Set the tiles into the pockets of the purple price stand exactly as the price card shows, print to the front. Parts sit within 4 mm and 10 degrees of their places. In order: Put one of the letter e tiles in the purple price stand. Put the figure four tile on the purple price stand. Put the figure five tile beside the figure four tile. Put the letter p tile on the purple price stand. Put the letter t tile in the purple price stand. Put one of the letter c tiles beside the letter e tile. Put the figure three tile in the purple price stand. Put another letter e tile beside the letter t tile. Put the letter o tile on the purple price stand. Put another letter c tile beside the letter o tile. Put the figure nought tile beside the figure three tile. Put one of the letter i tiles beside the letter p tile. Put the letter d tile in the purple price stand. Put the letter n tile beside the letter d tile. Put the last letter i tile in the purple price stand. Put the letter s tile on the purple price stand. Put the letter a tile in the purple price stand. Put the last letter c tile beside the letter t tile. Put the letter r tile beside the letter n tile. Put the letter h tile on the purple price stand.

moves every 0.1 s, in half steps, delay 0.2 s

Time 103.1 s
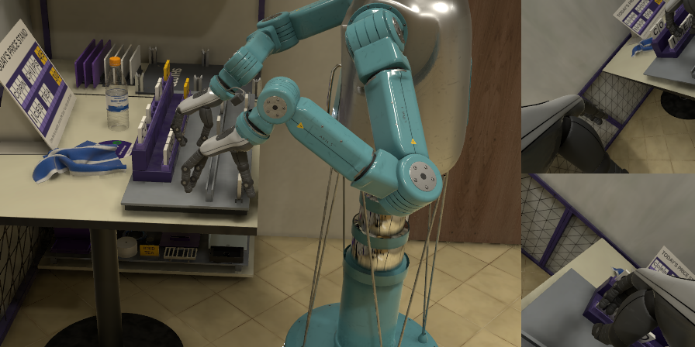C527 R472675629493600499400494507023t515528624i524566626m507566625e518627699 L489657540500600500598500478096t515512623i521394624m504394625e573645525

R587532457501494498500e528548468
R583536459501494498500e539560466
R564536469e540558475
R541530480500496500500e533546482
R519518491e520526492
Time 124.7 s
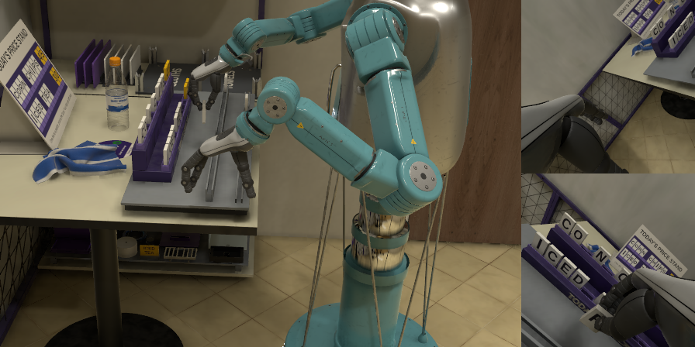C527 R466670683495600500400495502004t515536624i524555626m506556625e534631740 L489657540500600500598500478096t515512623i521394624m504394625e573645525

R417448438
R413456436
R415466437500500503500
R432486451
R453504466
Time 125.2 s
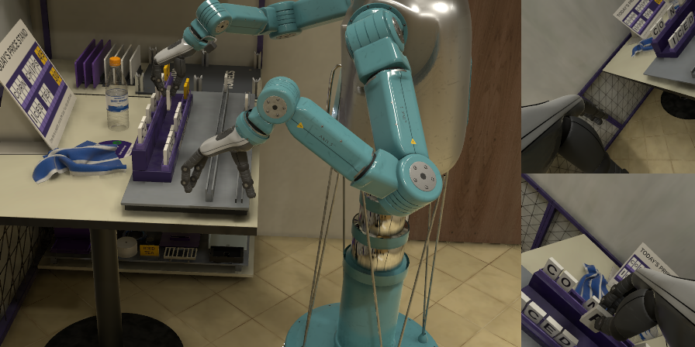C527 R444656666496600500400496502004t515537624i524555626m506556625e518621717 L489657540500600500598500478096t515512623i521394624m504394625e573645525

R474508484
hold
hold
hold
R500538500497506500500e504512501
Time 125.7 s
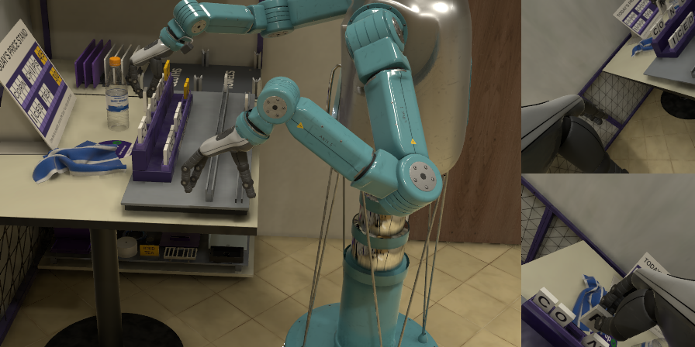C527 R436656660495600500400495502004t515537624i524555626m506556625e516619710 L489657540500600500598500478096t515512623i521394624m504394625e573645525

R501570498496510499500
R502570501496508499500
R500546500
R502530501
R502520501
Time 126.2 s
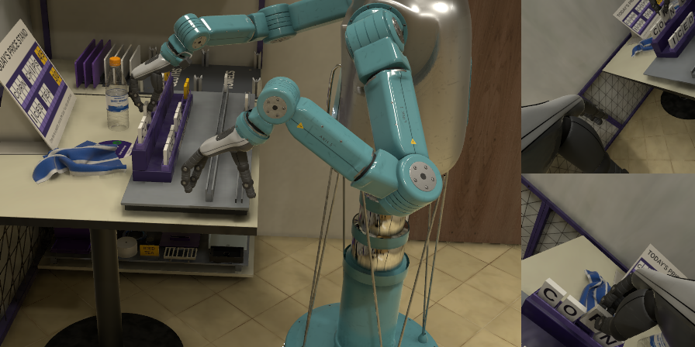C527 R436668660495600498400495507004t515537624i524555626m506556625e518625709 L489657540500600500598500478096t515512623i521394624m504394625e573645525

R500510500
hold
hold
hold
R500500500t500505498i499497499m500498499
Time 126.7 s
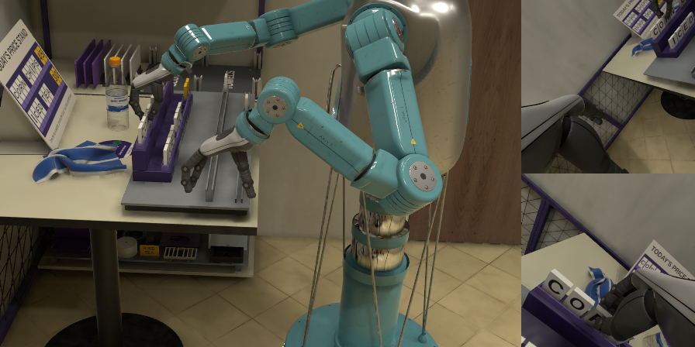C527 R436671660495600498400495507004t515536624i524555626m507556625e518626708 L489657540500600500598500478096t515512623i521394624m504394625e573645525

R500502500t501500500i500499500m500499500
Rt500499500i500501500m500501500
Rt500499500i500502500m500502500
R500498500t500498500i500503500m500503500
R500494500t500497500i500503500m500503500
R500482500t500492500i500510500m500508500
R503472500t500494500
R517464497i500506500
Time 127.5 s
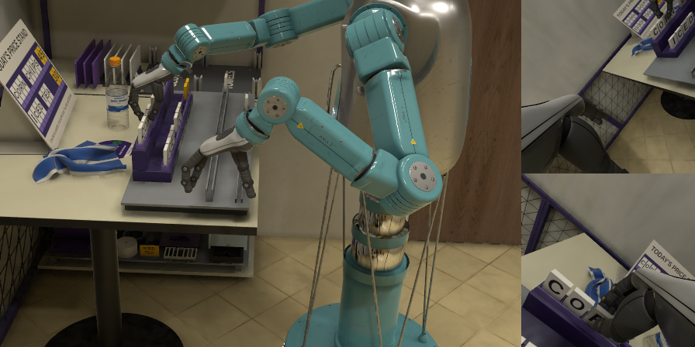C527 R436671660495600498400495507011t515533624i524558626m507559625e518625709 L489657540500600500598500478096t515512623i521394624m504394625e573645525

R535464493501500498500
R564482487501498498500
R590504481e519524538
R603524480500498500500
R603532480503498500500
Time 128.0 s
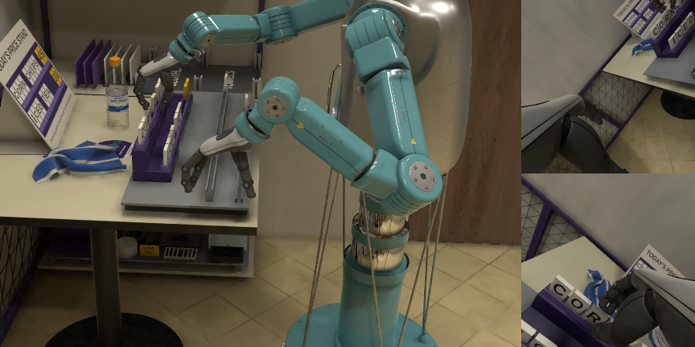C527 R446664658495600498400495506023t515528624i524566626m507566625e520627715 L489657540500600500598500478096t515512623i521394624m504394625e573645525

R600540478503496500500
R598544477
R598546479501498498500e530538509
R596546480501498498500e528534505
R596550480501498498500e530538502
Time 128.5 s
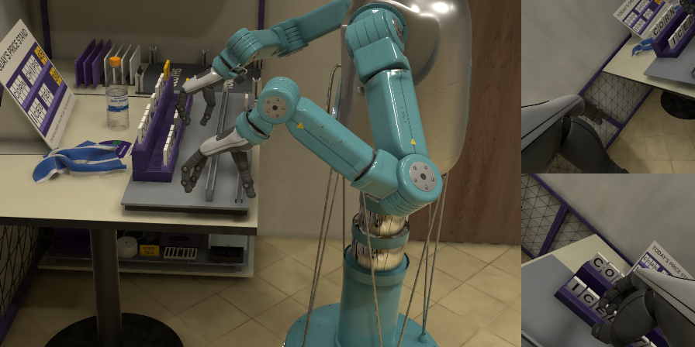C527 R473673653494600499400494504023t515527624i524566626m507566625e528638720 L489657540500600500598500478096t515512623i521394624m504394625e573645525

R590550481501498498500e531540498
R572540485501498498500e525530496
R550528489
R525514493
hold
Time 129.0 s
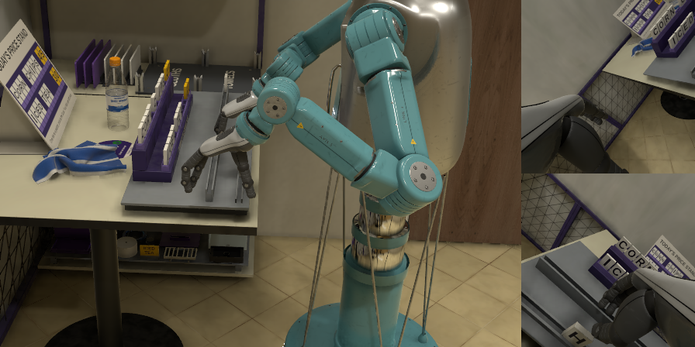C527 R495684648494600500400494502023t515527624i524566626m507566625e535647720 L489657540500600500598500478096t515512623i521394624m504394625e573645525

R500500500
hold
R499504502t500504500i500496500m500497500
R499520502t500506500i500493500m500495500
R500534500
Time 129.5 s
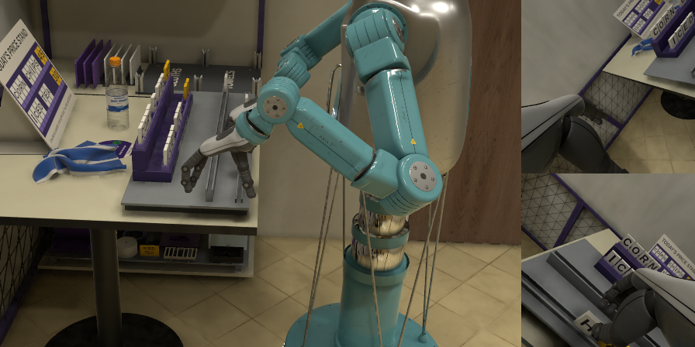C527 R497686648495600500400495502022t515528624i524565626m507565625e536647720 L489657540500600500598500478096t515512623i521394624m504394625e573645525

R501534498t500505500i499493499m500495500
R498522499t500505500i500493499m500495500
R498512499i500494500m500495500
Rt500505500i500495500m500495500
Rt500500499i499501500m500495500
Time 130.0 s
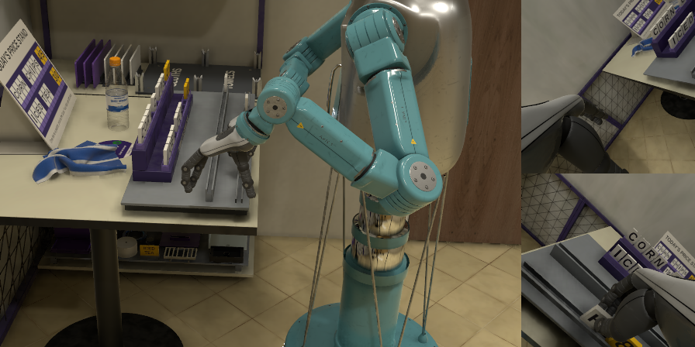C527 R497692648495600500400495502006t515535625i525555626m507557625e538649720 L489657540500600500598500478096t515512623i521394624m504394625e573645525

R500498500t500503499i499497499m500499500
R500484500t501507498i499496499m499498499
R498462503t501512497i499493498m499498498
R481444516t501513496m499496497e480474515
R461434534i498493497m500495497e475462529
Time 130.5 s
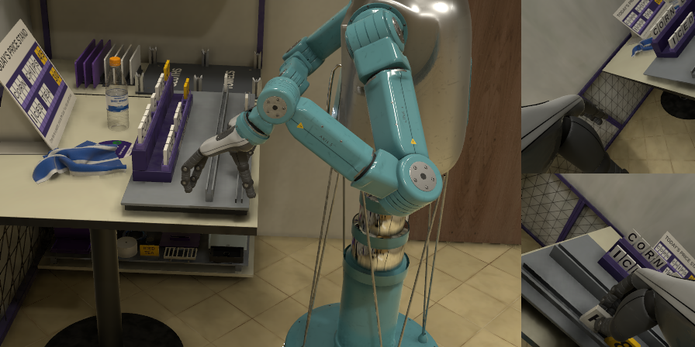C527 R497689648495600500400495502004t515536625i524554626m506556626e537648720 L489657540500600500598500478096t515512623i521394624m504394625e573645526

R445430549e477456540
R435432560e483452544
R429434565e486452547
R425440567e489452543
R422446567
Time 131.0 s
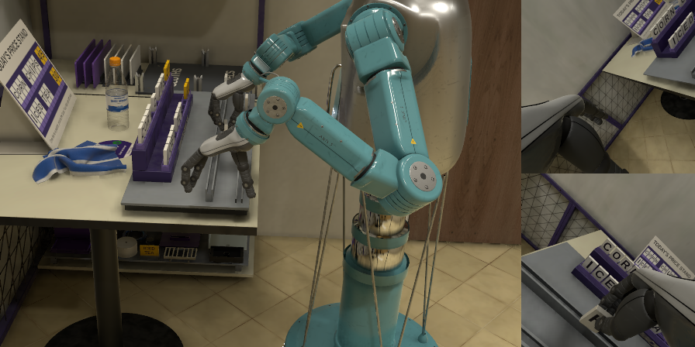C527 R482671661495600500400495502004t514536624i524554626m507556625e532637729 L489657540500600500598500478096t515512623i521394624m504394625e573645526

R421448569
R422454572
R420458573
R418466574
R417472576e491464513
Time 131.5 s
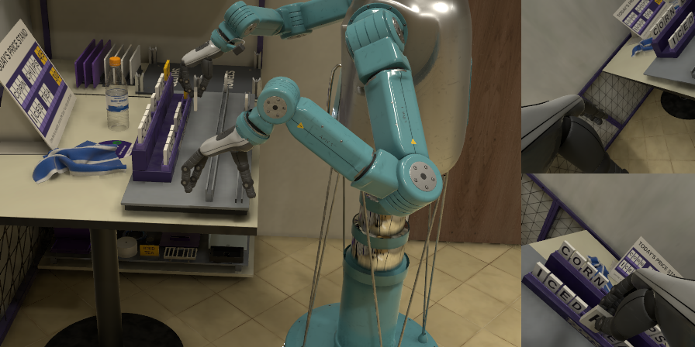C527 R461658679495600500400495502004t514536624i524554626m507556625e530626738 L489657540500600500598500478096t515512623i521394624m504394625e573645526

R415482574e490466507
R418490574
R431506562
R450516546
R474514523
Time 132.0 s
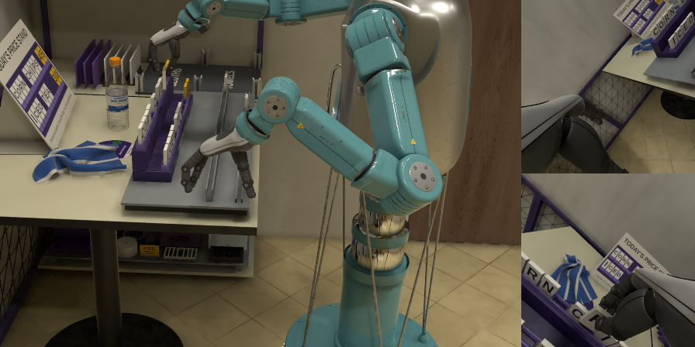C527 R440654698495600500400495502004t514537624i524554626m507556625e527619738 L489657540500600500598500478096t515512623i521394624m504394625e573645525

hold
hold
R500500500
hold
R500506500
R501536498499510502500
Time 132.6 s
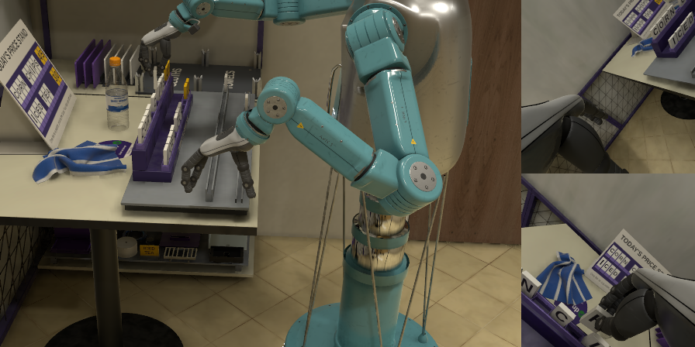C527 R436656701495600500400495502004t514536624i524554626m507556625e526619737 L489657540500600500598500478096t515512623i521394624m504394625e573645525

R500566497497518500500
R500566497497514500500
R501546498
R502530501
R500520500
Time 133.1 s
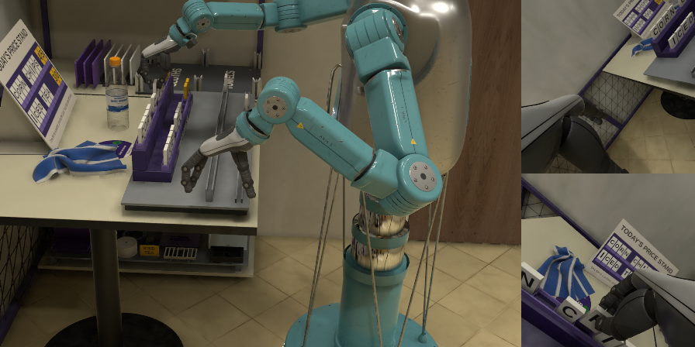C527 R436668701494600499401494511004t514536624i524554626m507556625e527625735 L489657540500600500598500478096t515512623i521394624m504394625e573645525

R500510500
hold
R500500500
hold
Rt502509497i499495498m499496498
Rt501503499i500498499m500498499
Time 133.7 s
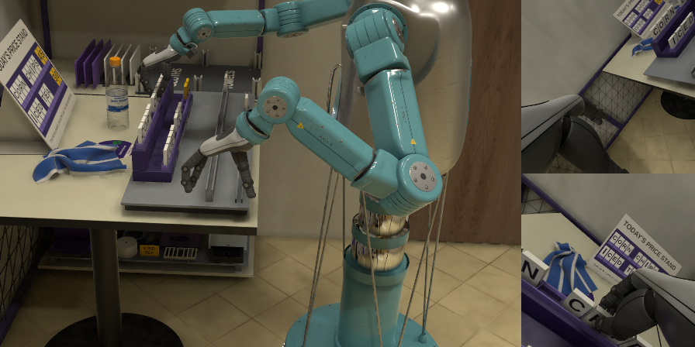C527 R436671701494600499401494511004t514536624i524554626m507556625e528626735 L489657540500600500598500478096t515512623i521394624m504394625e573645525

R500502500t500499500i500501500m500501500
Rt500499500i500501500m500502500
Rt500498500i500502500m500502500
R500498500t500498500i500502500m500503500
R500494500t500495500i499507500m500505500
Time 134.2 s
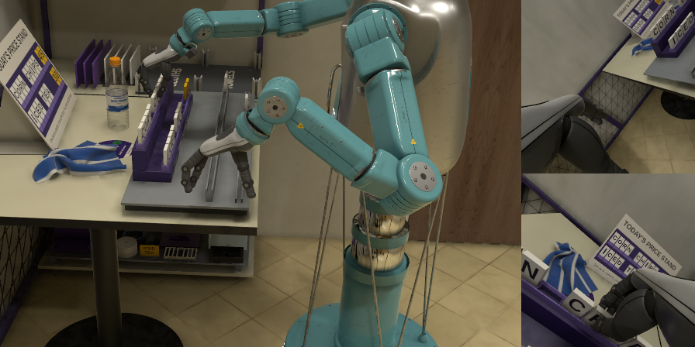C527 R436671701494600499401494511007t514534625i524556626m506558625e528626735 L489657540500600500598500478096t515512623i521394624m504394625e573645525

R500482500t500490500i499512500m500511500
R503472500t501486500i500515500m500515500
R520462500501498498500t501483500i500518500m500517500
R539458501i500514500m500513500e513482534
R564452499501496496500
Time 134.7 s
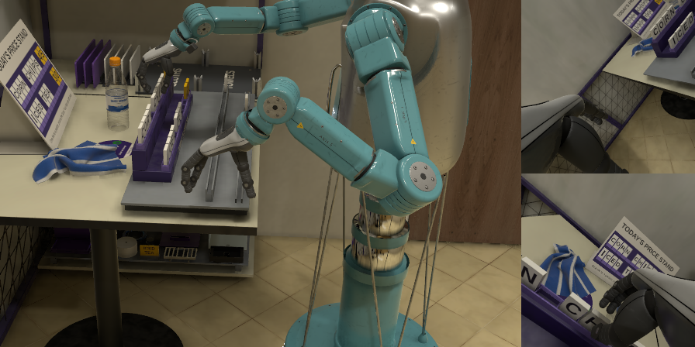C527 R439665701495600499401495510043t515518625i524575626m506576625e528625736 L489658540500600500598500478096t515512623i521394624m504394625e573645525

R584450499501494496500
R594450499501494496500
R599454499499494494500
R600458498499494494500
R598464497502494494500e539482542
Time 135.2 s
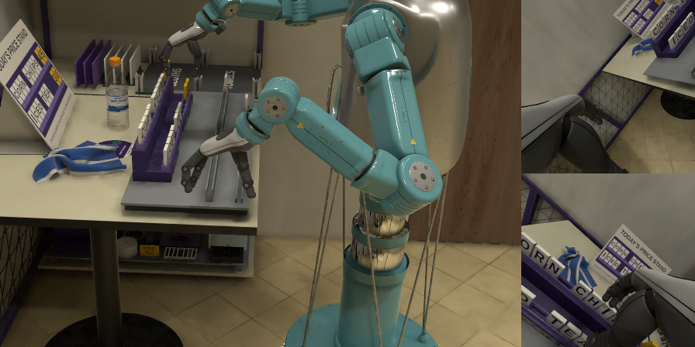C527 R460653701497600500400497506053t515513625i523581626m506581625e537621750 L489657540500600500598500478096t515512623i521394624m504394625e573645525

R580474498502494494500
R557484499
R530494499
hold
R500500500
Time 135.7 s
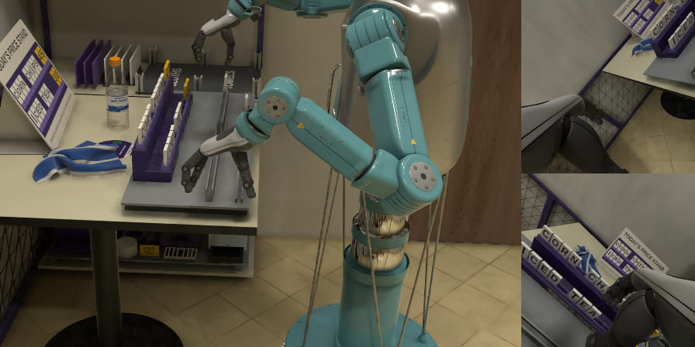C527 R478647700499600500400499502053t515513625i523581626m506581625e544618757 L489657540500600500598500478096t515512623i521394624m504394625e573645525

hold
hold
hold
hold
hold
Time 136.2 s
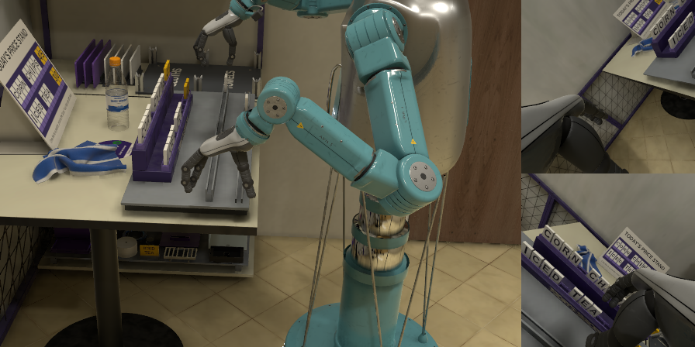C527 R478647700500600500400500502053t515513625i523581626m506581625e544618757 L489657540500600500598500478096t515512623i521394624m504394625e573645525

hold
hold
hold
hold
hold
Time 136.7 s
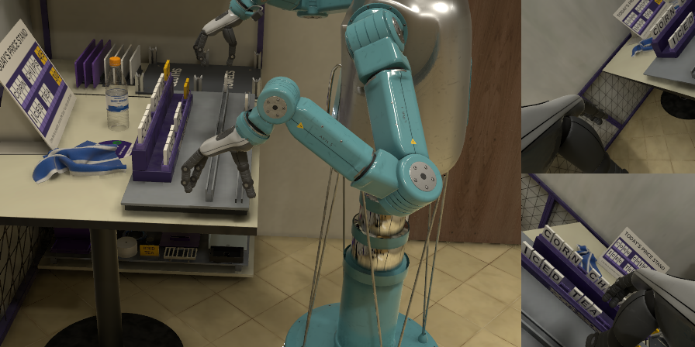C527 R478647700500600500400500502053t515513625i523581626m506581625e544618757 L489657540500600500598500478096t515512623i521394624m504394625e573645525

done
